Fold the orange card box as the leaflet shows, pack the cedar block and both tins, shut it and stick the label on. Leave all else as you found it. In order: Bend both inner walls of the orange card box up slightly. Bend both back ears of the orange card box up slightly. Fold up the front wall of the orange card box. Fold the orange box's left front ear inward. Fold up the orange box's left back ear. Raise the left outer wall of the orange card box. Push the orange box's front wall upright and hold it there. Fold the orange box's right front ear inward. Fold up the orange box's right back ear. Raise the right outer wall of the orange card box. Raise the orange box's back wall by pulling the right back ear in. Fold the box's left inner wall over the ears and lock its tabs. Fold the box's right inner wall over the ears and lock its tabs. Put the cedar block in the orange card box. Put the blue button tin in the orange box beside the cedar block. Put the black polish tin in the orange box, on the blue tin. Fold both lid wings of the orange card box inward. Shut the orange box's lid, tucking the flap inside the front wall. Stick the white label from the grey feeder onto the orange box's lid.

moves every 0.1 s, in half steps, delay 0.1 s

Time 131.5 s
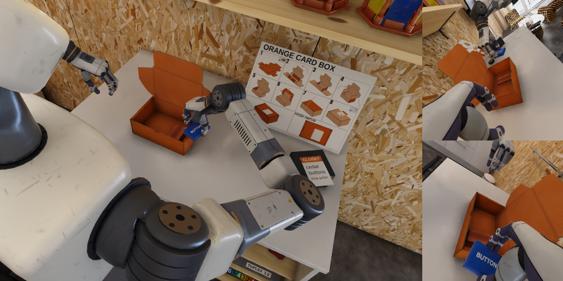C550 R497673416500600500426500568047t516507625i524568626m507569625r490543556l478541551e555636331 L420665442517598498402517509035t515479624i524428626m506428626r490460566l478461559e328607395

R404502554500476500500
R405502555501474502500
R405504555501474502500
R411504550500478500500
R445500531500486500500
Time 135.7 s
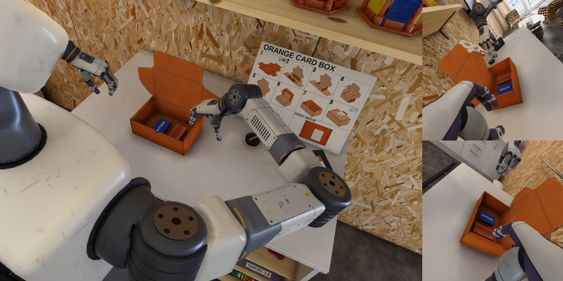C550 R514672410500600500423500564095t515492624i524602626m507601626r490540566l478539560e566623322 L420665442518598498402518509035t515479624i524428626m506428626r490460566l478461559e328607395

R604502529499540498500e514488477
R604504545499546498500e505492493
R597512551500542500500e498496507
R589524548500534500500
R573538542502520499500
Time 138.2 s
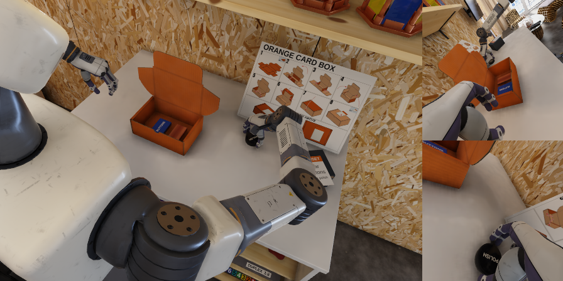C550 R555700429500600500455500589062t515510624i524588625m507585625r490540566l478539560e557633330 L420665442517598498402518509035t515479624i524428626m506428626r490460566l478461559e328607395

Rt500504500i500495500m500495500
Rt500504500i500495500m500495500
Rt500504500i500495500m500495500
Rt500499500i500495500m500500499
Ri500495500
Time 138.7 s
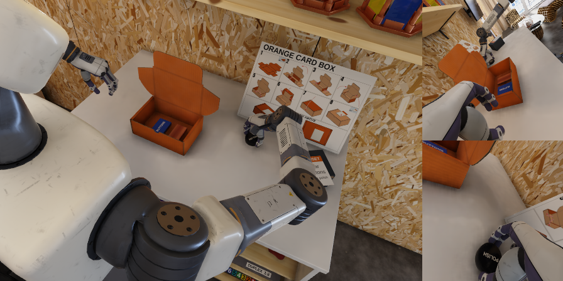C550 R555699429500600500455500589054t515512624i524581625m506580626r490540566l478539560e557632330 L420665442517598498402518509035t515479624i524428626m506428626r490460566l478461559e328607395

Ri500495500
Rt500507500i500498500m500496500r500500499
Rt501515499i499497500m500493500r500500497l501501498
Rt502521498i499494499m500491499
Rt501518498i499493499r500500497l501501497
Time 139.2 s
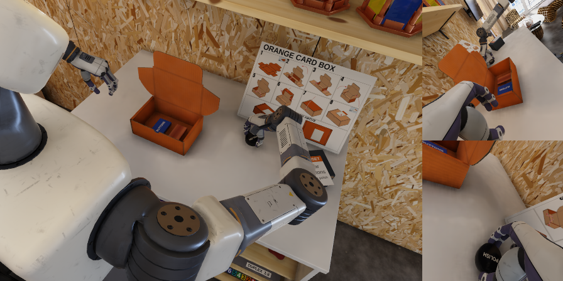C550 R555699429500600500455500589052t515513625i524579626m506579625r490541564l479539558e557632330 L420665442517598498402518509035t515479624i524428626m506428626r490460566l478461559e328607395

Rt501518497i499490499m500490498r500500497
R500498500r500500497l500500498
R500478500t501518497r500500497l500500498
R497456500e518474493
R485446492r500501497l500501498e525470483
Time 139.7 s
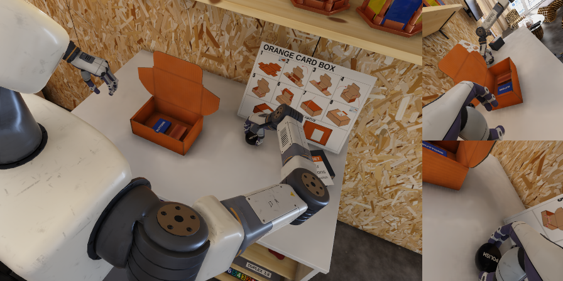C550 R554696429500600500455500589051t515513624i524578626m506579625r490540560l479540555e558632330 L420665442517598498402518509035t515479624i524428626m506428626r490460566l478461559e328607395

R467448483e527474474
R437452467r500501497l500501498
R411452455
R398456446
R395456445r500501499l500501499
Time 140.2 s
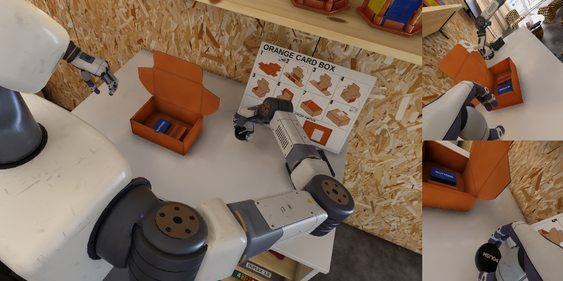C550 R539683421500600500455500589051t515513624i524578626m506579625r490542557l478541552e565625322 L420665442518598498402518509035t515479624i524428626m506428626r490460566l478461559e328607395

R393458450
R394462460
R395470480e492494525
R399480503e480500547
R405490524e467506563
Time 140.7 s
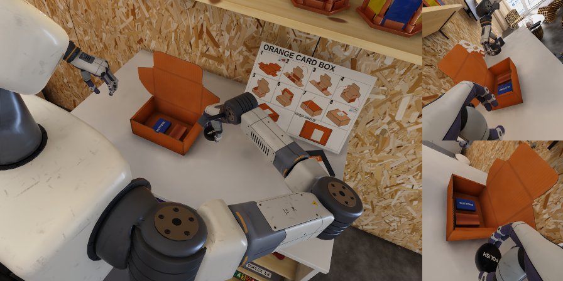C550 R511674411500600500455500589051t515513624i524578626m506579625r490542556l478542551e567623319 L420665442517598498402518509035t515479624i524428626m506428626r490460566l478461559e328607395

R405496540
R407500548
R405504553
R407504554
R407504554
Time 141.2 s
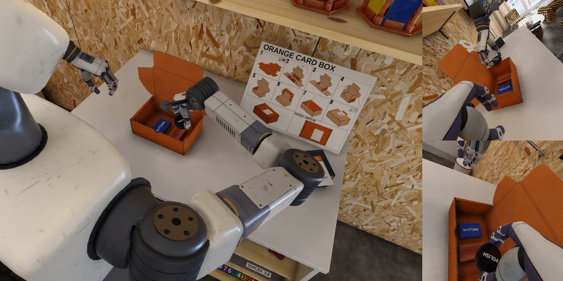C550 R486673423500600500455500589051t515513624i524578626m506579625r490542556l478542551e555626338 L420665442517598498402517509035t515479624i524428626m506428626r490460566l478461559e328607395

R408502556e425496570
R413502552e426494561
R445500531
R482500510
hold
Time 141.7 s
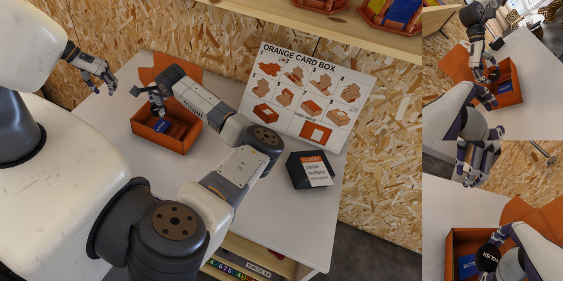C550 R466674434500600499455501589051t515513624i524578626m506579625r490542556l478542551e537626354 L420665442518598498402518509035t515479624i524428626m506428626r490460566l478461559e328607395

hold
R500500500
hold
R500514503
R504538505
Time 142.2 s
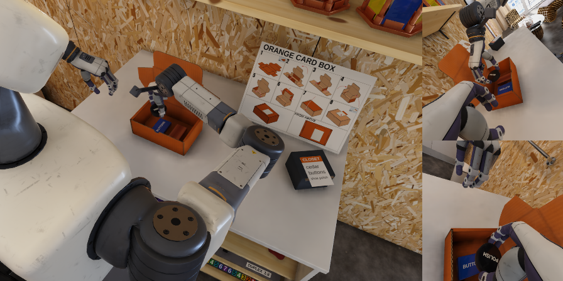C550 R466675435500600500455500589051t515513624i524578626m506579625r490542556l478542551e536626354 L420665442518598498402518509035t515479624i524428626m506428626r490460566l478461559e328607395

R505558506
R504564507
R502558506
R500552503
R498542501
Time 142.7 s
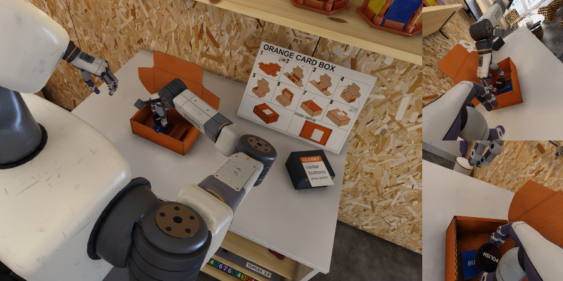C550 R467689436500600500455500589051t515513624i524578626m506579625r490542556l478542551e534633353 L420665442517598498402518509035t515479624i524428626m506428626r490460566l478461559e328607395

R500532500
R502522499
R500510500
hold
hold
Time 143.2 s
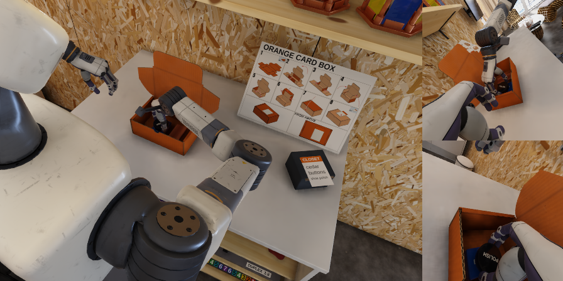C550 R467695436500600500455500589051t515513624i524578626m506579625r490542556l478542551e532636352 L420665442517598498402518509035t515479624i524428626m506428626r490460566l478461559e328607395

hold
R502502499t500509499i500496499m500495499
R502500499t500501500i500501500m500500501
R500498500t500498500i500502500m500502500
R500494500t500496500i500504500m500504500
R502478499t500493500i500509500m500508499r500499502l500499501
R506460495t500495500i500507500r500497503l501498505
R512444487m500504500r500499506l500499503e528470499
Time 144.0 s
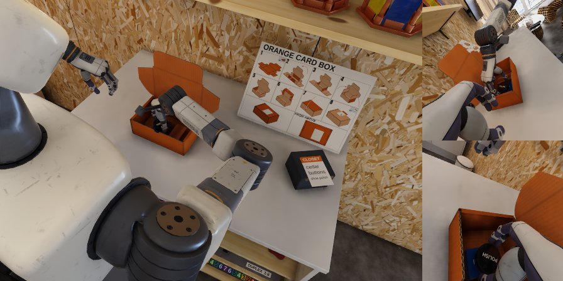C550 R467693436500600500455500589061t515508624i524584626m507584625r490542557l478542551e532635352 L420665442517598498402518509035t515479624i524428626m506428626r490460566l478461559e328607395

R513436478r500499504l501498503
R515426474500498500500r500500503l501498503
R516424470t500501500m500499500r500500502
R535442461501494502500r500500502l500500502
R559462449504488505500r500500502l500500502
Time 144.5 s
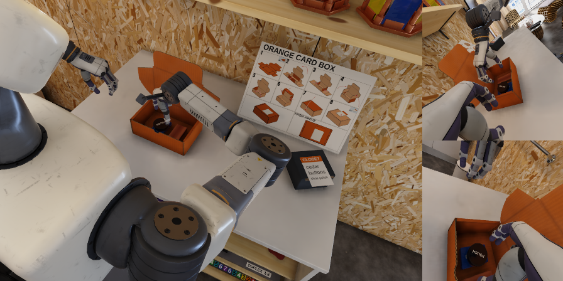C550 R471675430500600501455499589067t515506624i524587626m507588625r490540563l479538557e541628350 L420665442518598498402518509035t515479624i524428626m506428626r490460566l478461559e328607395

R577478442507484505500r500500502e581488425
R587486438507484505500l500500501e578486416
R588490437507482505500r500500501e573486408
R588490437507482508500
R588488437507482508500
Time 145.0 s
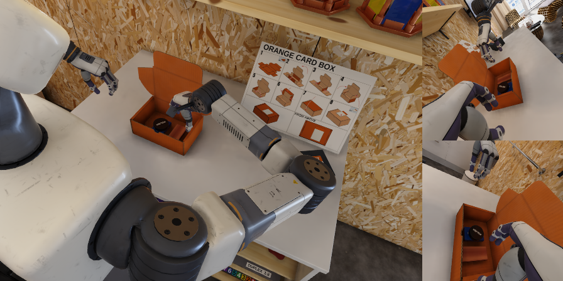C550 R493668414495600507442491581066t515506624i524587626m507587625r490540566l479539559e564623325 L420665442518598498402518509035t515479624i524428626m506428626r490460566l478461559e328607395

R590488436507484505500
R588490437507484505500
R581490444505484506500
R551494464504488505500
hold
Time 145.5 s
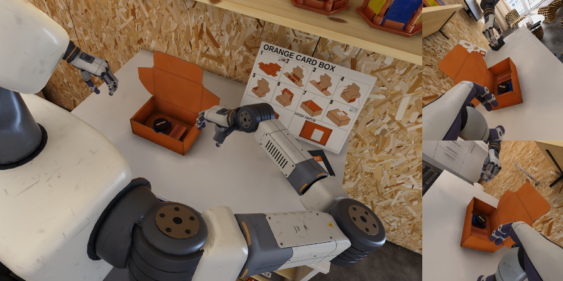C550 R513665399489599512432483571066t515506624i524587626m507587625r490540566l479539559e573621304 L420665442518598498402518509035t515479624i524428626m506428626r490460566l478461559e328607395

hold
R500500503
R501498502502498499500t500506500i500495500m500494500 L501498502502502499500
R505492512515484495500t500512500i500489500m500488500 L508492509512516492500
R507488523526468493500t500511500i500489500m500488500 L513486518523532483500
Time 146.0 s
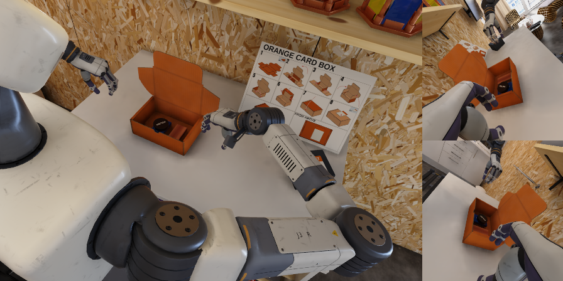C550 R516665398488598514429481568060t515510624i524584626m507584625r490540566l479539559e573621302 L420665442518598499402518511035t515479624i524428626m506428626r490460566l478461559e329607396

R506486529532460491500t500506500m500497500 L515486524527540479500
R506486529535460491500t500504499m500498499 L515486527529542478500
R508484528535460491500t500502500i500496500m500496500 L515484527530542480500
R508484528535458491500t500503500e490514522 L517484525530540480500
R509484529535458491500t500504500m500499500 L517484525528540481500
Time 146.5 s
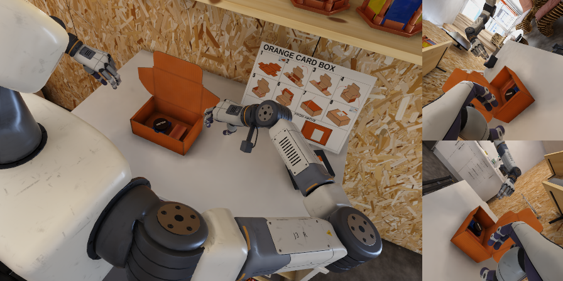C550 R517661405486592536411473536041t515519624i524575626m506575625r490540566l479539559e571625304 L425661449537592512416527547035t515479624i524428626m506428626r490460566l478461559e333613399

R508486530535460491500t501511498i499494499m500496499r500501498l500501498 L515486527527540479500
R508486530535460491500t500502500i500498500m500498500r499500500l500501500 L515486527527540479500
R509486529533460490500t500497501i500501500m500500501r500500501 L515486527528540481500
R511486531533458490500 L516486528530542480500
R511486531535458491500m500501500 L516486528530542480500
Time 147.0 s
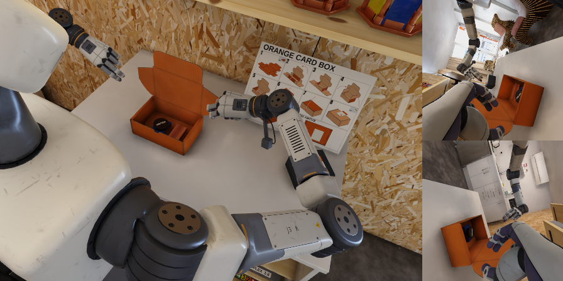C550 R519656414476579556403476491031t515524624i524570625m506571625r490540565l478539559e567629312 L430656456559579517445524580035t515479624i524428626m506428626r490460566l478461559e342622405

R511486531535460491500 L516486528528540481500
R511486531535460491500 L516486528528540481500e556506534
R506490532529464491500 L519492526524534482500e553502531
R502496533525470492500 L522496523521528485500
R493506532517480496500 L529506515513520491500
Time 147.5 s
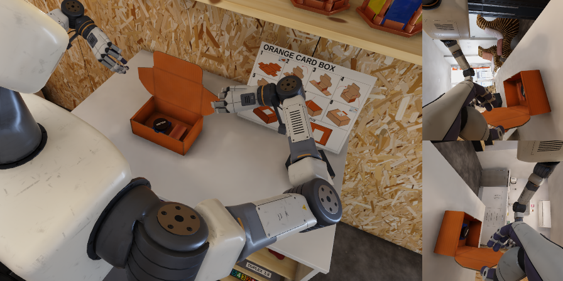C550 R521652423457561566414494449035t515522625i524572625m506572625r490540566l478540559e560629328 L436652463579561509484506599035t515479624i524428626m506428626r490460566l478461559e360626415

R486516530509490498500 L532516509507510496500
R482522528e481498530 L535522504
R481524530e481498527 L535524504
R479526531 L535526504500500500500
R481526527 L534526502
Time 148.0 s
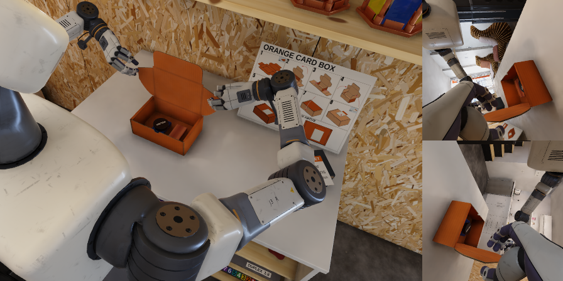C550 R518656430453558567418499443036t515522625i524572625m506572625r490540566l478540559e555629335 L444656465581558506491502600035t515479624i524428626m506428626r490460566l478461559e367628417

R487514516 L520516501
L507504499
hold
hold
hold
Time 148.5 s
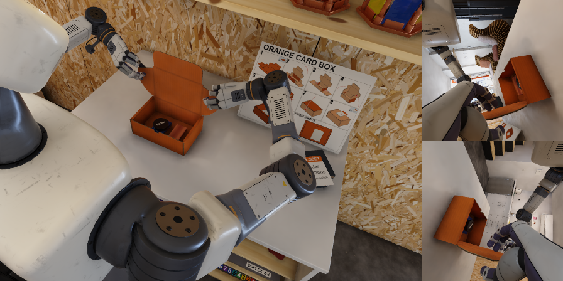C550 R515659434453558567418499443036t515522625i524572625m506572625r490540566l478540559e552630338 L448659465581558506492501600035t515479624i524428626m506428626r490460566l478461559e371630418

R501502502
hold
L498498501
hold
L501500502
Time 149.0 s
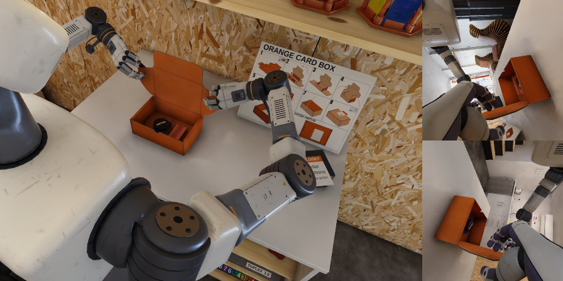C550 R515659434453558567418499443036t515522625i524572625m506572625r490540566l478540559e552630338 L448659466581558506491502600035t515479624i524428626m506428626r490460566l478461559e371630418

hold
hold
Rt500507500i500495500m500495500 Lt500496501i500506500m500506500
hold
R499500498t500506500i500495500m500495500 Lt500496500i500506499m500506499
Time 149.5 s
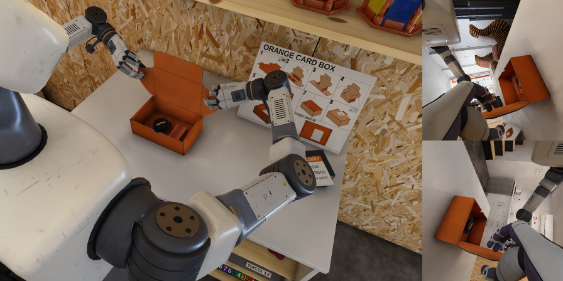C550 R515659434453558567418499443027t515526625i524568625m506568625r490540566l478540559e552630338 L448659466581558506492501600028t515476625i524433626m506433626r490460566l478461559e371630418

Rt500506500i500495500m500495500 Lt500495500i500506500m500506500
Ri500495500m500495500 Lt499495500i500505500m500505500
Rt500505500i500495500m500495500 L500500497501500502500t499495500i500505500m500505500
R500500497499500498500t500506500i500494500m500495500 Lt500495500i500506500m500506500
Rt500506500i500494500m500495500 Lt500495500i500505500
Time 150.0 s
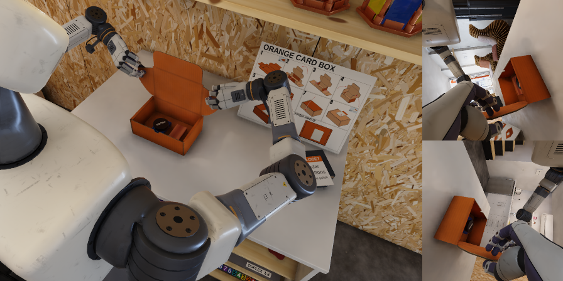C550 R515659434453558567418499443014t515533625i524562626m506561625r490540566l478540559e552630338 L448659465581558506492501600015t515470625i524440625m506440625r490460566l478461559e371630418

Rt500506500i500494500m500495500 Lt500495500i500506500m500501500
Ri500494500m500494500 L500500500t500495500i500506500
R497498497499506498500t500501499i500494499m500499499 L499500496500496503500t500498499i500503499m500502499
R495498494496510498500t500510497i499497499m499496498 L498500491500492506500t501489496i499504497m500507497r500500498l501500499
R492500491495510497500t501521492i498494497m499491495r500500497l501500498 L498498489498490507500t502479491i498508495m500512494r500500497l501500497
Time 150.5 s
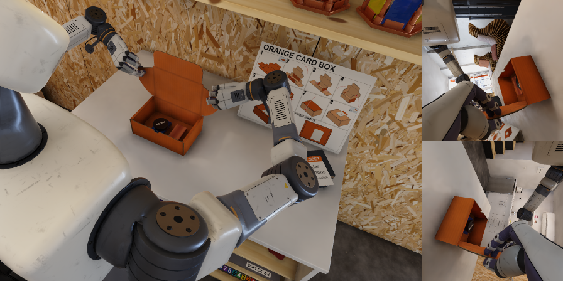C550 R515659433455559567416499445004t515537625i524553626m507558626r490540566l478540559e553630337 L448659465580560508490501599005t515465624i524448625m506442626r490460566l478461559e370630418

R491498489493510495500t503530487i497490495m499486493 L498498489498490507500t503472488i497511495m499515493r500500497
R489498491493508495500t503529486i497487494m499484492r500500497l501500497 L498498489498492507500t503475489m499514493r500500497l500500498
R489498491492508497500r500500497 L498498486499492508500m499514493r500500497l500500498
R488498489492508497500l500500498 L501498483498492510500r500500497l501500498
R485498489490510495500r500500497l500500498 L501498480498490510500r500500497l501499498
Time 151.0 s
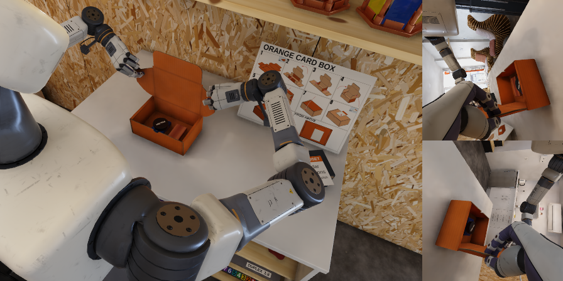C550 R512659430464566566412499453000t515541624i523553625m507556625r491540562l479540556e556630333 L447659461574566514481501598000t515461623i523449624m507446624r490460561l479460555e363630415

R482498492490512495500m498486493l500500498 L504498480498488510500t503475488r500500497l500499498
R478498493490518495500r500500497l500501498 L506498479498482510500
R474500491490528495500e519490479 L509500474496472511500i498511495r500499498l500500498e459488483
R471502491490538495500i497486493m501488493r499501498l500501498 L511502472496462511500
R471504491490544495500 L512506471498456510500t502476489i497512494m498510495r500499498l500499498
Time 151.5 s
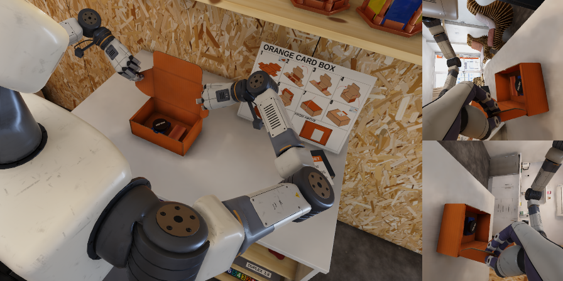C550 R508659428479573565405500469000t515542624i523553625m504554625r491540558l479541553e559629329 L448659457564573525463501593000t516460623i523448624m507447624r490460558l479459552e356628413

R471506494490546498500 L513508473497454508500
R470508496490548498500m499489494r500501499l500501499 L516510476495454507500
R473510497492548499500 L517512477495452507500t502477489r499498499
R473512499491546502500 L519512479495452507500
R474512501491546502500t502526488r500501499 L518512481494452505500
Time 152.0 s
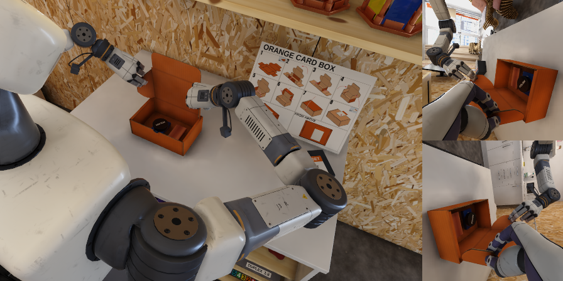C550 R502660426508578563401501512000t515542624i521554625m507554624r490542557l478542551e563625326 L450660450543578546428499569000t516460623i522448624m506447624r490458556l478458551e345624407

R476512505493548504500 L519512486491452502500
R475512508494548505500 L521512487493454501500
R478512511494548505500 L521512490493454501500t502477489i498513494m500508496r500499500
R482510510494544505500 L520512493492456499500
R491510508495530504500t503527487m498490496r500501500 L513510497494470500500
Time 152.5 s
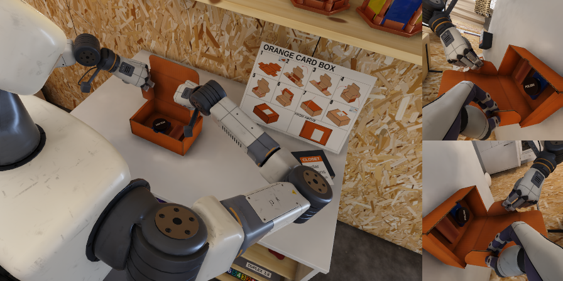C550 R496661426529581551414498552000t515541624i521554625m507554623r490542556l478542551e559629330 L454661446521581555406501534000t515460623i522448624m506448623r490457556l478458551e344623406

R497510505 L506510500
hold
hold
R496522490508500493500 L492522491507500496500
R489534475519500489500 L485534476519500491500
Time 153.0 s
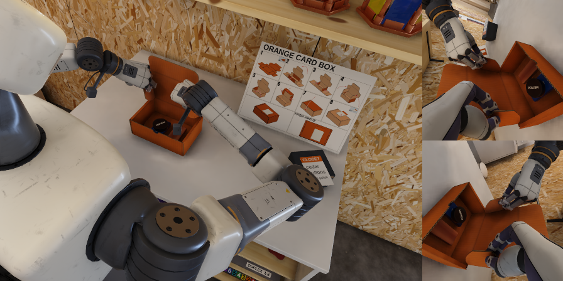C550 R494661426533581548419497559000t514542624i521554625m505554624r490543556l478542551e556632332 L455661445516581556403502525000t515460623i522448624m506448623r490457556l478458551e346626407

R487540466525498486500 L480540470526502491500
R491542468524496485500 L479542473528506489500t501477490i498514493
R495542473523490483500 L480542480528512492500
R499540477523484480500 L480540486529516494500
R503536479520480480500t503527487i499485493m500491496 L481536490529520496500i500515493m499507497
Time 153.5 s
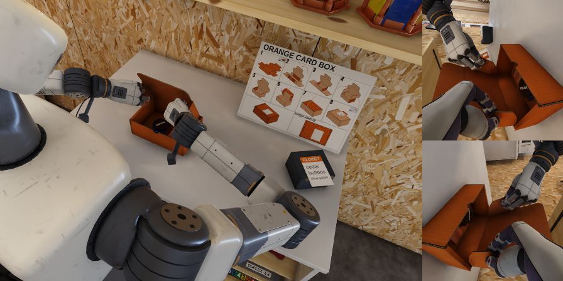C550 R491669419539563567416495553000t514541624i521554625m505553624r490543556l478542551e555643322 L451669438528563573405505532000t514460623i519448624m506448623r490457556l478458551e336627397

R507534481517480480500 L481532493526520499500
R506522489509486487500 L487520498517512501500i502516492
R503512497 Li502517492
hold
Li498513494
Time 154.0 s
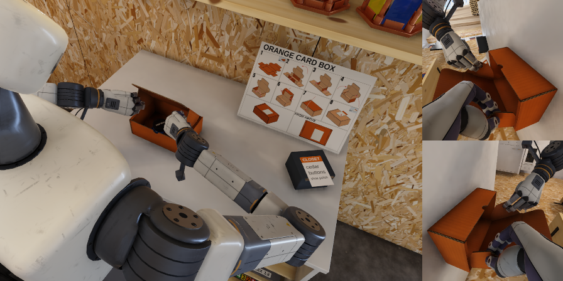C550 R492673415537550578410500543000t514541624i521554625m505553624r490543556l478542551e557646314 L448673436537551578410500543000t514461623i525449624m506448623r490457556l478458551e332626392

L500506503t503476489i496509496
hold
Li497512494e499516490
Le498526483
Le501530480
Le501530480
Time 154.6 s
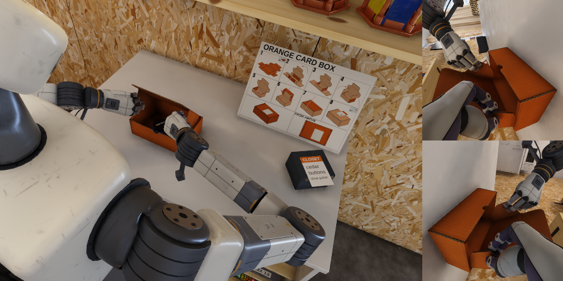C550 R492673415537550578410500543000t514541624i521554625m505553624r490543556l478542551e557646314 L448673436537551578410500543000t513460623i522449624m506448624r490457556l478458551e332629390

Le502532477
Lt504477489i498513493m500507497e505536475
Le505538472
Le508542469
Rt502527487m500492497 Le511546467
